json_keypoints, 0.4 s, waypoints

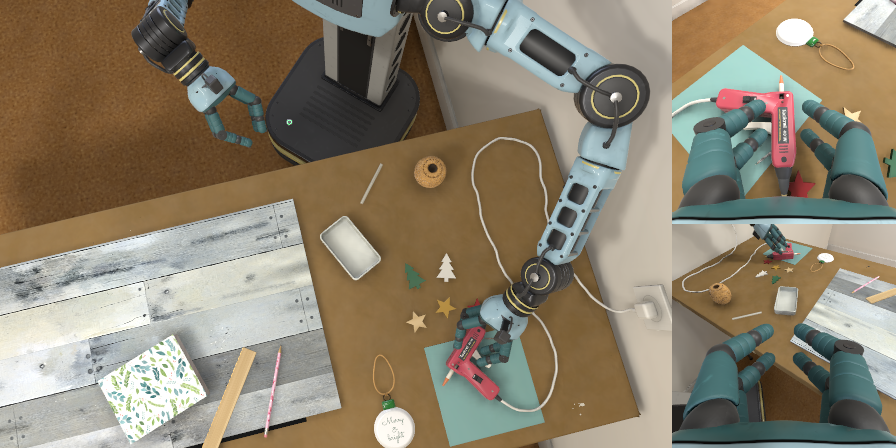R 380 23 189, 18 83 -53, 98 -21 0, 20, tips 19 -18 131, 19 18 131, -19 18 131, -19 -18 131. L 493 593 60, 73 -6 -68, -9 -100 -1, 37, tips 19 26 131, 19 -27 131, -19 -27 131, -19 27 131. Camera 572 329 1085, -14 -9 -99, -52 85 0
{"right": {"points": [358.4, -76.2, 252.9, 360.3, 27.4, 189.2, 399.6, 19.0, 189.2], "thumb": [18.6, -18.2, 131.2], "index": [18.6, 18.2, 131.4], "middle": [-18.6, 18.2, 131.4], "ring": [-18.6, -18.3, 131.4]}, "left": {"points": [405.3, 599.8, 140.9, 490.7, 564.7, 59.2, 495.8, 621.6, 60.0], "thumb": [18.6, 26.5, 131.2], "index": [18.6, -26.9, 131.0], "middle": [-18.6, -27.1, 131.2], "ring": [-18.6, 27.4, 131.0]}}

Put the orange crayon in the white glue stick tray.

{"right": {"points": [358.5, -76.3, 252.8, 360.7, 27.3, 189.1, 399.5, 18.9, 189.1], "thumb": [18.6, -17.5, 131.3], "index": [18.6, 18.1, 131.4], "middle": [-18.6, 18.1, 131.4]}, "left": {"points": [513.9, 557.3, 157.1, 583.7, 557.9, 56.3, 587.7, 605.4, 71.8], "thumb": [18.6, 22.6, 130.7], "index": [18.6, -23.5, 131.0], "middle": [-18.6, -22.7, 130.7], "ring": [-18.6, 23.5, 130.5]}}
